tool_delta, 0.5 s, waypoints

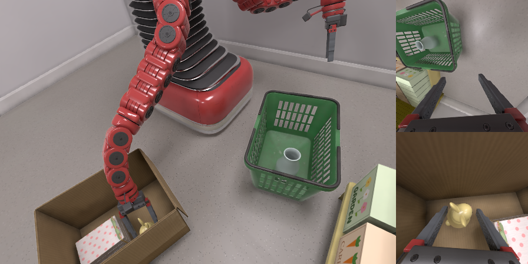R -277 703 180, 20 85 -49, -92 -1 -40, 70. L 448 445 704, 7 90 -42, 40 36 84, 80. Camera 795, -10 75 65, 99 14 0

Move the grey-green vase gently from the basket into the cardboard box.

R551485321510498489500 L500500500
